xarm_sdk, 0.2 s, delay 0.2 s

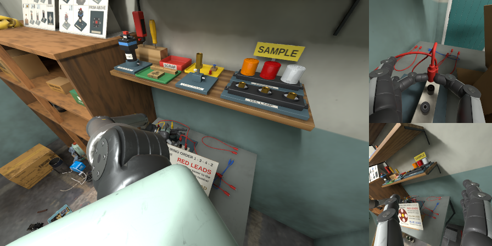R 408 -221 576, 51 86 -7, 80 -50 -34, 126, tips 0 -75 145, 23 74 147, 0 74 147, -23 74 147. L 336 563 145, 72 -63 -30, -67 -75 -3, 8, tips 0 14 129, 23 -76 146, 0 -11 131, -23 -76 146. Base. Head 61 43. Camera 92 74 811, 35 64 -68, 88 -48 0
right.set_servo_cartesian([407.6, -220.8, 575.7, -101.9, -69.7, -19.3])
right.set_gripper_position(850)
right.move_thumb(0.0, -75.3, 145.1)
right.move_index(23.0, 73.6, 146.7)
right.move_middle(0.0, 73.6, 146.7)
right.move_ring(-23.0, 73.6, 146.7)
left.set_servo_cartesian([336.0, 562.5, 144.6, -173.4, -72.6, -48.1])
left.set_gripper_position(52)
left.move_thumb(0.0, 14.4, 129.3)
left.move_index(23.0, -76.0, 146.0)
left.move_middle(0.0, -11.1, 131.1)
left.move_ring(-23.0, -76.0, 145.7)
base.move(0.0, 0.0, 0.0)
head.move(61.1, 43.1)

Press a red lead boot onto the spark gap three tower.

right.set_servo_cartesian([407.8, -220.7, 575.7, -101.5, -69.6, -19.7])
left.set_servo_cartesian([336.2, 562.6, 130.4, -172.8, -71.6, -50.1])
left.set_gripper_position(0)
left.move_thumb(0.0, 4.6, 124.2)
left.move_index(23.0, -76.8, 145.1)
left.move_middle(0.0, 2.9, 122.9)
left.move_ring(-23.0, -76.4, 145.5)
head.move(61.0, 43.1)
